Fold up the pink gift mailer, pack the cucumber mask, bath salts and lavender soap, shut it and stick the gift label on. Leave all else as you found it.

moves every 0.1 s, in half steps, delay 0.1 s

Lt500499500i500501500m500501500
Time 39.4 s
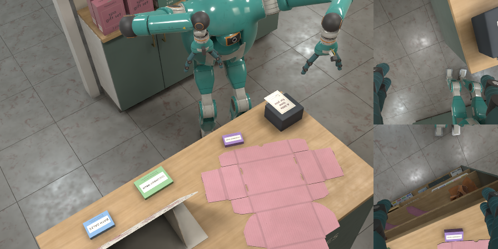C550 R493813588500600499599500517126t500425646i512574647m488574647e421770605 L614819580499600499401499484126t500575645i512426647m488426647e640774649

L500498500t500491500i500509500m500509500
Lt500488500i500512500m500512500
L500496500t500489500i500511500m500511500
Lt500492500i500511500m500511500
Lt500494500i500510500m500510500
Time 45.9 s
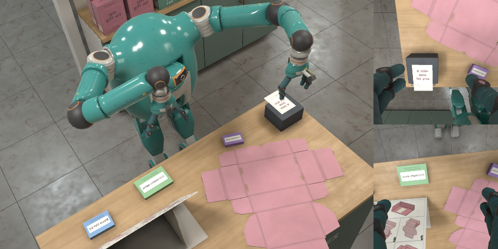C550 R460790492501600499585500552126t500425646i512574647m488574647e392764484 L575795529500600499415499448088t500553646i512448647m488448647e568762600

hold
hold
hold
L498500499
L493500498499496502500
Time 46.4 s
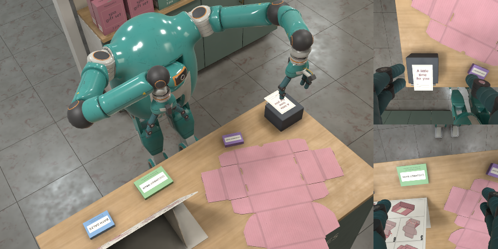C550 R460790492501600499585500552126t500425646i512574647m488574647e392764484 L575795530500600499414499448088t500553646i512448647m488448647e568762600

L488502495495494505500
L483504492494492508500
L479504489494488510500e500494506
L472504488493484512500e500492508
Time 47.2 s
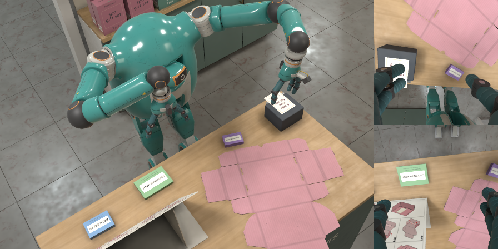C550 R460790492501600499585500552126t500425646i512574647m488574647e392764484 L564797525484598489429481433088t500553646i512448647m488448647e569761602

L443498486493468529500e504498516
L437500487497464536500e504498516
L433496486500460539500e504498517
L431488487503458543500e502496518
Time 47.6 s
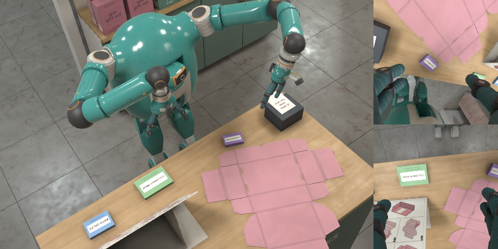C550 R460790492501600499585500552126t500425646i512574647m488574647e392764484 L551796521466592479454464419088t500553646i512448647m488448647e570761606

L430488491508454549500e503498520
L428480491513452552500e503498520
L430478491519448557500e503498520
L434474492526446562500e504498524
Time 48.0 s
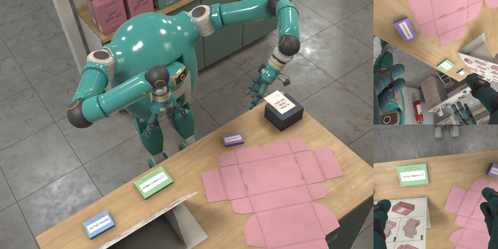C550 R460790492501600499585500552126t500425646i512574647m488574647e392764484 L534792519444577469500463407088t500553646i512448647m488448647e570760610

L438466493531446564500e502496524
L444466491536444569500e502498524
L452462489543442574500e502498526
L464468488550444576500e502498524
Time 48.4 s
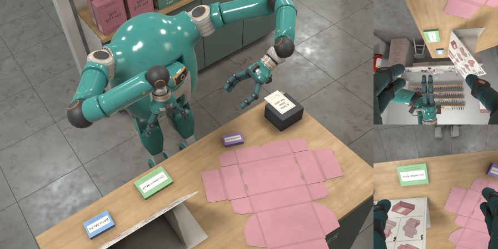C550 R460790492501600499585500552126t500425646i512574647m488574647e392763484 L522785517428555459545492411088t500553646i512448647m488448647e571759615

L476468485553444579500e502500526
L485466483556442585500e501500529
L498472474560440590500e500498525
L511470460550440584500e499494519
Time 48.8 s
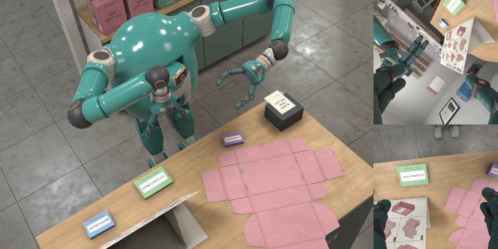C550 R460790492501600499585500552126t500425646i512574647m488574647e392764484 L516777512424525440559566453088t500553646i512448647m488448647e571759621

L523476451541440572500e498494509
L533488452537442563500e497492505
L541504459535444555500
L546520462535444549500
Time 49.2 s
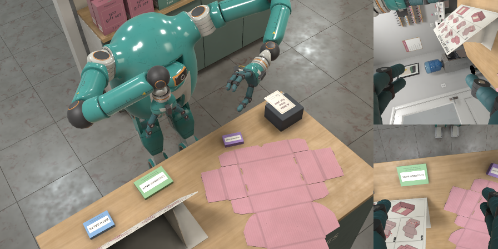C550 R460790492501600499585500552126t500425646i512574647m488574647e392764484 L521773503443513419529596495088t500553646i512448647m488448647e571757623

L546538460535446539500
L538546455535452524500e496494460
L530556455538458513500e495496448
L520566466541462508500e492494442
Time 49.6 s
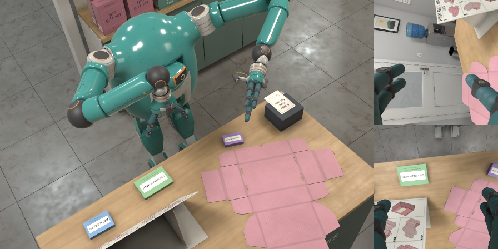C550 R460790492501600499585500552126t500425646i512574647m488574647e392764484 L532782492477526406493596529088t500553646i512448647m488448647e570756619

L510570483545466505500e488492445
L500578500549472504500e487492448
L489576515550480502500e485494450
L484576527551484499500e486496452
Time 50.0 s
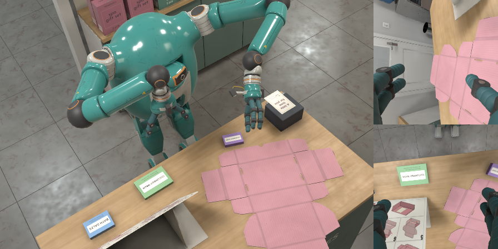C550 R460790492501600499585500552126t500425646i512574647m488574647e392763484 L534796490494553415481583553088t500553646i512448647m488448647e568754607

L476568537551488499500e484496454
L471562547551492499500e483496457
L468552551549496500500e484496461
L467544556547500498500e484498463
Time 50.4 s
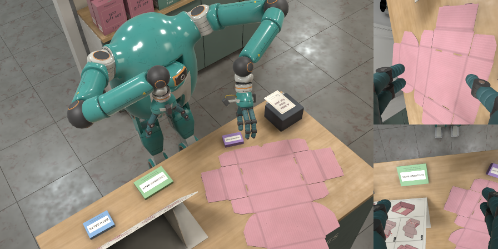C550 R460790492501600499585500552126t500425646i512574647m488574647e392764484 L528814499501584445474553581088t500553646i512448647m488448647e564754597

L467536556545502499500
L468522553541502500500
L470518551537504499500
L473514548533506500500
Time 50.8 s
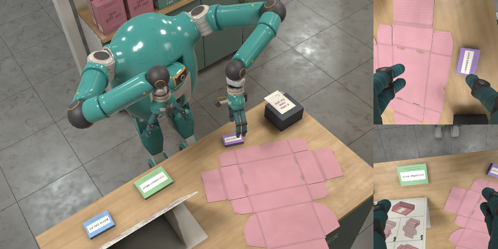C550 R460790492501600499585500552126t500425646i512574647m488574647e392764484 L522820511501596471475528593088t500553646i512448647m488448647e561753590

L477510541529506501500
L482506534523504500500
L486502526518504499500
L489500521515504500500
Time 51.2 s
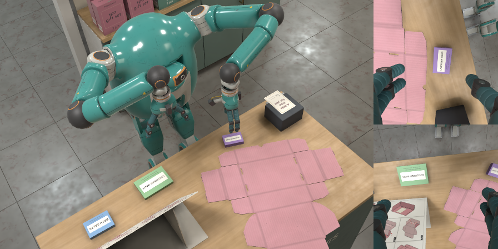C550 R460790492501600499585500552126t500425646i512574647m488574647e392764484 L516823521500600494480506598088t500553646i512448647m488448647e559753585

L493500514508502500500
hold
hold
hold
R490530492500528500500t500502501i500499501m500499501e470488505 L498548500
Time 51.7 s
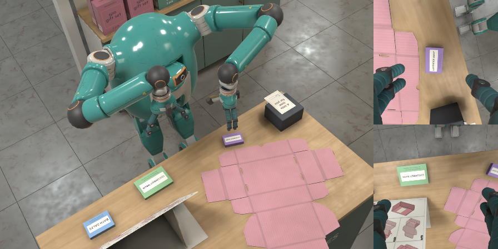C550 R460790492501600499585500552126t500425646i512574647m488574647e392764484 L515823524500600500481500598088t500553646i512448647m488448647e558753584

R478558487500556500500t500507503i500495502m500495502e447480509 L498588500
R473570482500566500500t500502501i500498501m500498501e446494507 L498568500
R473570482500566500500t500507502i500494502m500494502 L500522500500502500500
R473568484500566500500t500512503i500491502m500491502
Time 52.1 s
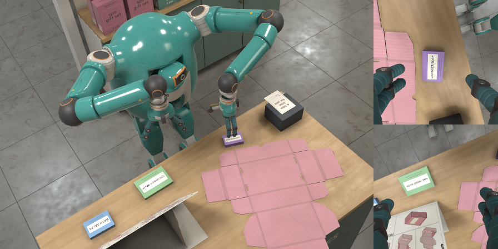C550 R456800489500600499598500521125t500429647i512571648m488571648e384762485 L515835524500600500481500598088t500553646i512448647m488448647e558758581

R473570484500566500500t500514504i500489503m500489503
R473570484500566500500t500510502i500492502m500492502
R473570484500566500500t500490496i500507497m500507497
R473568484500566500500t500493497i500505498m500505498
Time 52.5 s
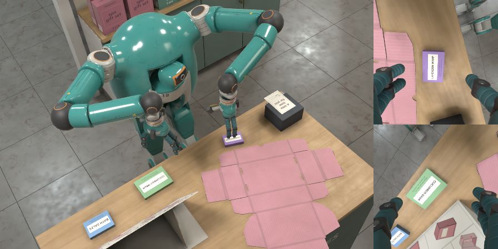C550 R451816486500600499596500471102t500442651i512561651m488561651e376767485 L515836524500600500482500598088t500553646i512448647m488448647e558758581

R473568484500566500500t500488495i500509496m500509496
R473568484500566500500i500505498m500505498
R476566485500562500500
R485540489500538500500
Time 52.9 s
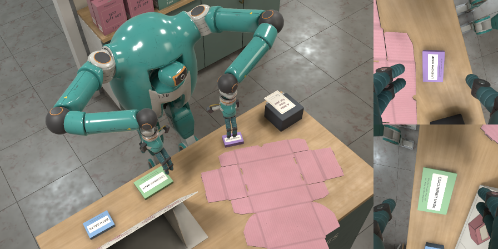C550 R445831482500600500570500429122t500430646i512569647m488569647e370773486 L515836524500600500482500598088t500553646i512448647m488448647e558758582

R495512495500514500500
R500500500
hold
R500504498t500505501i500497500m500497500 L502506500t500495500i500503500m500503500
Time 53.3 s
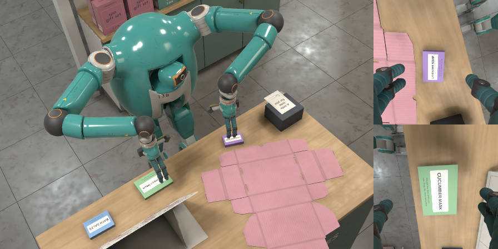C550 R443836481500600500556500417125t500428645i512571647m488571647e368775486 L515836524500600500482500598088t500553646i512448647m488448647e558758582

R491530490t500507501i500496500m500496500 L512530499500498500500t500494500i500504500m500504500
R482558480i500496499m500496499 L523558500i500504500m500504500
R482566480t500503500i500496500m500496500 L522566498i500504500m500504500
R488560486t500502500i500496500m500496500 L516560498i500504500m500504500
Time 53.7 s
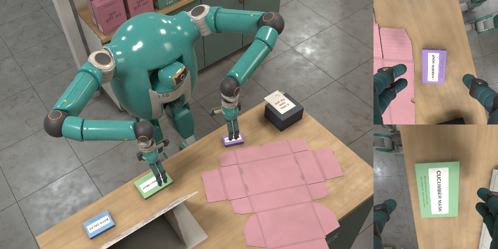C550 R441843479500600500557500418115t500434646i512566647m488566647e367778486 L517842524500600500481500598080t500548646i512451647m488451647e560762581

R494554493i500495500m500495500 L508552500i500504500m500504500
R498548499t500502500 L500546502t500498500i500505500m500505500
R500534500t500502500i500496500m500496500 L500534500i500505500m500505500
R500520500t500503500i500496500m500496500 L500520500t500497500i500505500m500505500
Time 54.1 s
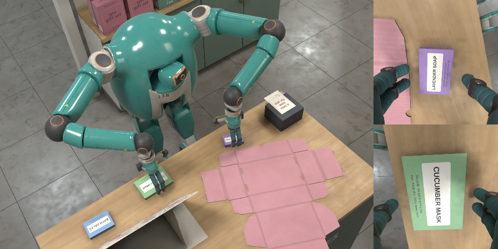C550 R440855477500600500557500418107t500436646i512561647m488561647e366783486 L519854524500600500481500598074t500547646i512456647m488456647e561769580

Ri500495500m500495500 L500510500i500505500m500505500
Rt500503500i500495500m500495500 Lt500497500i500505500m500505500
R500500500t500503500i500495500m500495500 Lt500496500i500505500m500505500
Rt500503499i500495500m500495500 Lt500496500i500505500m500505500
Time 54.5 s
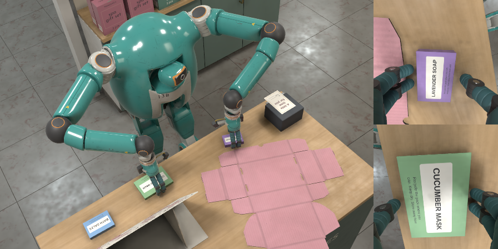C550 R440857477500600500557500418100t500439646i512557647m488557647e366785486 L519857524500600500481500598066t500544646i512461647m488461647e560770579

Rt500503499i500495500m500495500 Lt500496500i500505500m500505500
Rt500504500i500495500m500495500 Lt500495500i500505500m500505500
Rt500504500i500495500m500495500 Lt500495500i500505500m500505500
Rt500504500i500495500m500495500 Lt500495500i500506500m500506500
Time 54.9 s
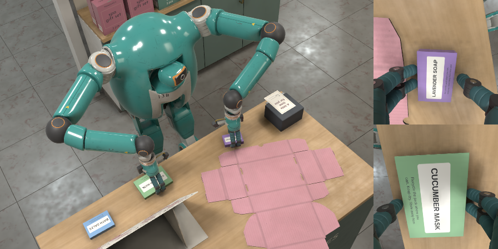C550 R440857476500600500557500418090t500443645i512551647m488551647e366785486 L519857524500600500481500598056t500540646i512466647m488466647e561770579

Rt500502500i500499500m500499500 Lt500494500i500506500m500506500
Rt500506500i500496500m500496500 Lt500498499i500501499m500501499
Rt500510501i500493500m500493500 Lt500494498i500504499m500504499
Rt500511501i500492500m500492500 Lt500490497i500507498m500507498
Rt500512500i500490500m500490500 Lt500489497i500508498m500508498
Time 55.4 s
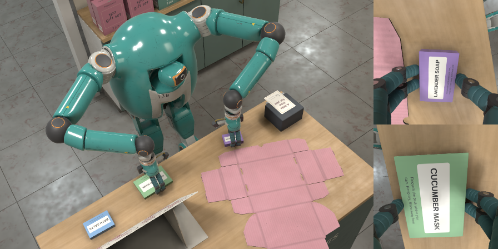C550 R440857477500600500557500418086t500446645i512549647m488549647e366785486 L519857524500600500481500598049t500536646i512470647m488470647e561770579

Rt500512500i500489500m500489500 Lt500489498i500509498m500509498
R498496499 L502494501
R487476491i500490500m500490500 L515468502500504502500
R472458480 L532438502500510502500
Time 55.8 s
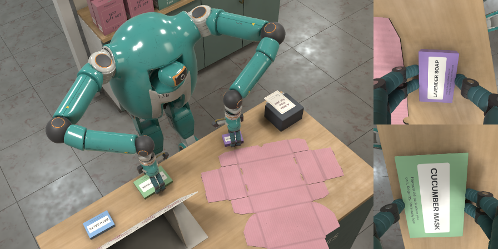C550 R439857476500600500557500418084t500447645i512548647m488548647e366785486 L520857524500600500481500598047t500535645i512470647m488470647e561770580

R448462464 L555422505500516500500e515458544
R425478449 L574418506500520500500e518458553
R418492444 L586426507500524500500
R427502448 L595438509500528500500
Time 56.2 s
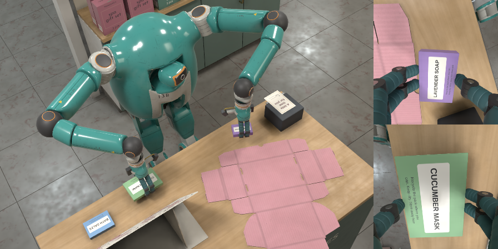C550 R431850470500600500557500418084t500447645i512548647m488548647e357779490 L529843525500600500490500599047t500535645i512470647m488470647e564762589

R452518467 L608460510500530500500
R478528485 L614482510502532500500
R493532496 L618494509502534500500
R500526498 L616498510500534498500e510508524
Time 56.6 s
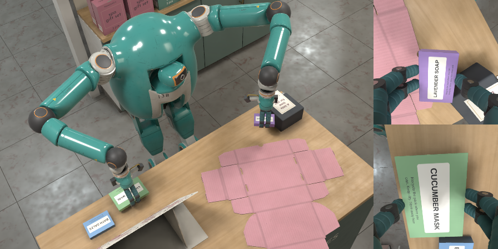C550 R417853461500600500557500418084t500447645i512548647m488548647e351779493 L554832527499600500514500599047t500535645i512470647m488470647e568762600

R500516500e503498497 L616500512500536498500e506508517
L616498510500536498500e506514507
L616500510500534500500e503518497
L610510509500532500500e501522487
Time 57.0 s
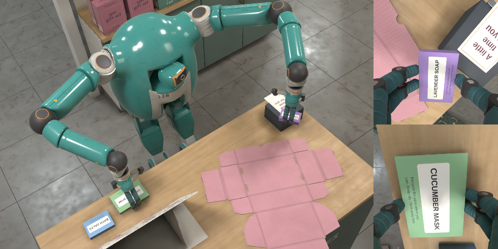C550 R418857461500600500557500418084t500447645i512548647m488548647e352780493 L580831529500600500539500592047t500535645i512470647m488470647e570764603

L586530507500526498500
L561552505500518498500
L536570503500512498500
L517570502500506498500
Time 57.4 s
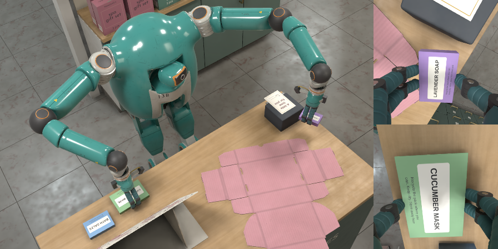C550 R418857461500600500557500418084t500447645i512548647m488548647e352780493 L599838531499600500556501583047t500535645i512470647m488470647e571771600

L506566500
L504554499
L502542500
L500532500
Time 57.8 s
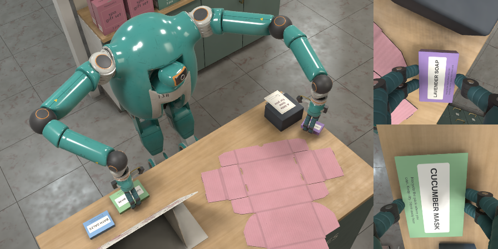C550 R418857461500600500557500418084t500447645i512548647m488548647e352780493 L602852532500600500558500582047t500535645i512470647m488470647e571778598

L500518500500502500500
hold
hold
hold
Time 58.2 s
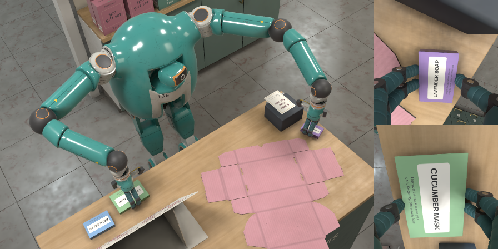C550 R418857461500600500557500418084t500447645i512548647m488548647e352780493 L602856531500600500559500581047t500535645i512470647m488470647e571781598

Rt500506500i500495500m500495500 Lt500495499i500504499m500504499
R500498500t500501500i500500501m500500501 L500498500t500501500i500501500m500501500
R500496500t500499500i500502500m500502500 L500496500t500501500i500498500m500498500
R500492500t500498500i500503500m500503500 L500492500t500502500i500497500m500497500e500488500
R500474500t500496500i500503500m500503500 L500474500t500503500i500496500m500496500
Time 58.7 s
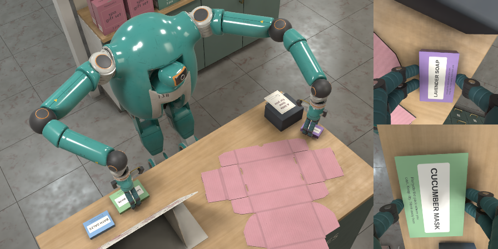C550 R418856461500600500557500418088t500445645i512550647m488550647e352779493 L602856531500600500559500581051t500537645i512469647m488469647e571781598

R500456500t500493500i500508500m500508500 L500454500t500508500i500490500m500490500
R500446500t500493500i500510500m500510500 L500444500t500505500
R500450500t500496500 L500450502t500503500i500493500m500493500
R500468500 L500470500
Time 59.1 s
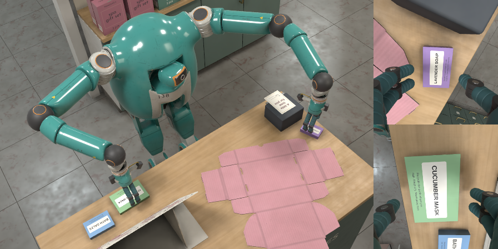C550 R417847461500600499557499418103t500438645i512558647m488558647e351776494 L602846531500600499559500581065t500542645i512460647m488460647e571776599

L500490500
hold
hold
R535496524493484504500t500507500i500497500m500497500 L502486483497502495500t500496500i500504500m500504500
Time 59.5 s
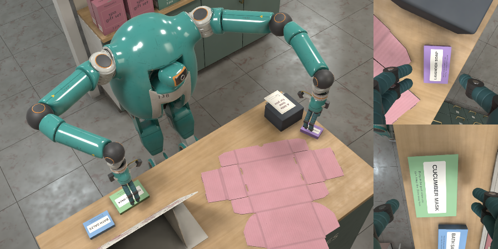C550 R417844461500600500557500418106t500438645i512561647m488560647e351775494 L602844531500600500559500581067t500543645i512458647m488458647e571774599

R570494548485470506500t500515500i500489500m500489500 L504472468491506488500t500488500i500512500m500512500
R587494559482464509500t500513500 L504466460490510486500t500488500i500512500m500512500
R585494557484466508500i500489500m500489500e568506468 L504468460490510486500t500488500i500512500m500512500
R585494557484466508500t500503500i500489500m500489500e577504468 L503472456488510486500t500488500i500512500m500512500
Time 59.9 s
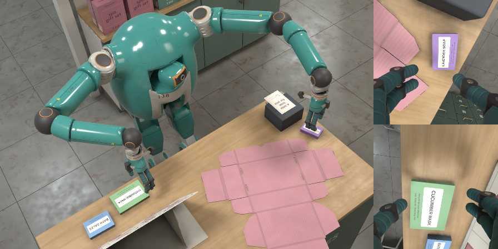C550 R429843469497599490571495429085t500450646i512552647m488552647e358777490 L602839526507600495562500578049t500533645i512467647m488467647e570772598

R583494558484464508500t500503500i500489500m500489500e583506471 L505478453488510485500t500488500i500513500m500513500
R583496559484464508500t500505500i500489500m500489500e593508475 L505490453490510484500t500499500i500502500m500502500
R583494558484466508500t500507500i500488500m500488500 L506492451487512483500t500495499i500504499m500504499
R582494556484466508500t500508500i500488500m500488500 L506500451487512483500t500499500i500501500m500501500
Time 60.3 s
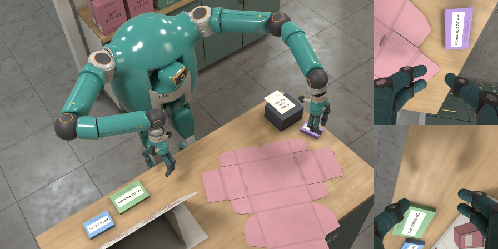C550 R450842483495597474589493454066t500455646i512538647m488538647e377778483 L604834514518597485568499573027t500522645i512479647m488479647e569771594

R584496555484464508500t500510500i500487500m500487500 L506508451487512483500t500495499i500505499m500505499e494502483
R589494542482462509500t500512500i500487500m500487500 L506508449485512483500t500493498i500507498m500507498
R592494522482460509500t500512500i500487500m500487500 L504506450485512481500t500499500i500501500m500501500
R586496491482462509500t500512500i500494500m500494500 L506506451487510483500t500498500i500502500m500502500
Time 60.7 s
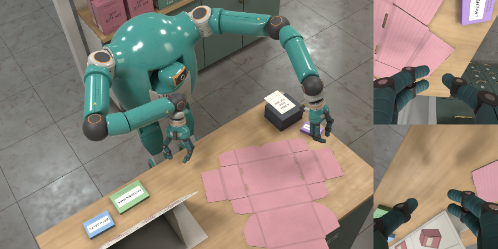C550 R469840493497592460598495482039t500467646i512523647m488523647e401779482 L605835503529592473574496567015t500516644i512484645m488484645e567772590

R581498461483466506500t500512500i500495500m500495500e557490512 L506506451487510483500t500501501i500500501m500500501
R571498439485470506500t500502499i500497499m500497499e535490510 L506506449487512483500t500499500i500501500m500501500
R564498426487472505500t500503498i500494498m500494498e525494508 L506508449487512483500t500502501i500499501m500499501
R559500421489474505500t500503500i500499500m500499500 L506508451487512483500t500498500i500502500m500502500
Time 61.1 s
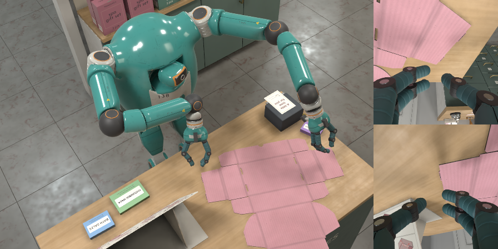C550 R486840483503586449600500507022t500477645i512516647m488516647e415777485 L607836492538584462579492561015t500517645i512484646m488484646e565774586

R554502420489476505500t500505499i500497499m500497499 L504510451487512483500t500501500i500499500m500499500
R554500420486476503500t500507499i500496499m500496499 L506508451487512481500i500501500m500501500
R556498420486476503500t500501500i500501500m500501500 L506506451487510483500m500499500
R556500420489476505500i500501500m500501500 L507508453487510483500
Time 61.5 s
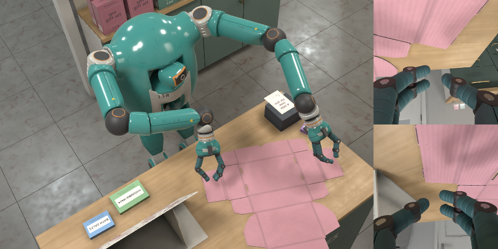C550 R499839466509581443597506524012t500483644i512513646m488513646e420778486 L608838481545574451583486555016t500517645i512484646m488484646e563778581

R556500418489476505500t500500501i500503501m500503501e532506513 L507512455488510485500t500500501
R556500418489474505500e534508514 L505518462489510488500
R556500420489474505500t500501501e537514515 L505522470491506490500i500499500
R555504422488476503500e542522520 L503528481496504493500
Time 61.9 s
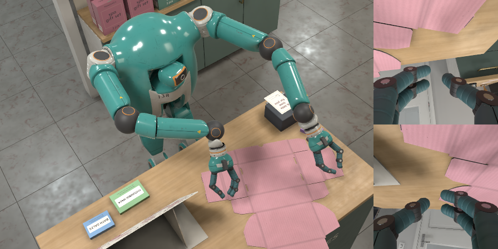C550 R510839450516578439591512539015t500483645i512515646m488515646e427780489 L610840472548566442585482550016t500518646i512485647m488484646e559784575

R550510428488478503500e545528524 L501530487497502497500
R537526443490484502500e539534523 L502526493
R522548464494490501500e532542519 L501534498
R509556479 L501530496
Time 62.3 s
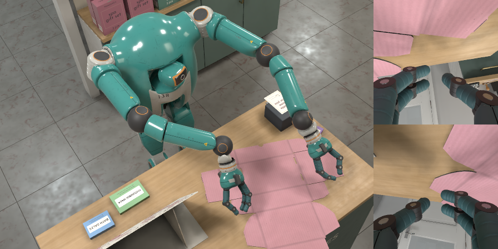C550 R521841436523573436584519552015t500483646i512515647m488515647e437786494 L610846469549563440585481549017t500517646i512484647m488484646e556790572

R503552489 L499526496
R500546498 L498528500
R500532502 L498526500
R500524502 L500522500
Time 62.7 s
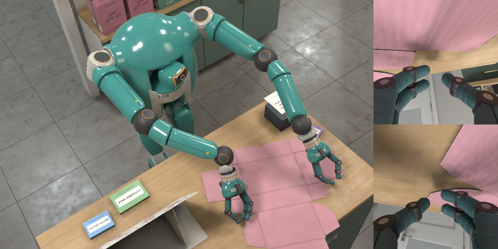C550 R522853433524573436583520553015t500483646i512515647m488515647e440793497 L610853469549563440585481550017t500517646i512484647m488484646e554794570

R500524502 L498524500
R500516502
Ri500502501 L500506500
Ri500503501
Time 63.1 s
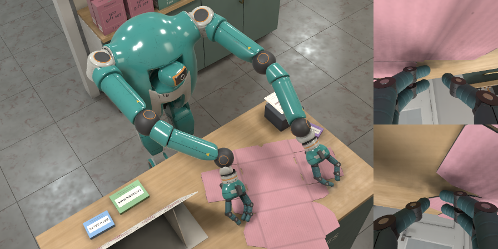C550 R523856433525572435583519553014t500483646i512513645m488515647e441796498 L610856469549563440585481550016t500517646i512484646m488484646e553797569

Ri500504502
R497510503i500505502 L499504502502502500500
R493506522501504504500 L477504514502504500500
R488502542501510506500i500506503 L454502524504506501500e540456537
